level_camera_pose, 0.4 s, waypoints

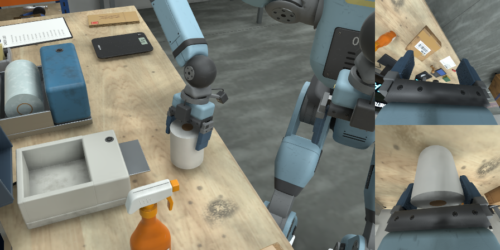R 9 638 751, -17 96 -20, 77 0 -64, 88. L 260 385 447, 0 100 0, 91 0 -42, 94. Camera 737, 1 63 78, 100 -2 0
R502660438483596480577500436088 L565596362500600500591500458094

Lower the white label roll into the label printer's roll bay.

R498639436482597481573500432071
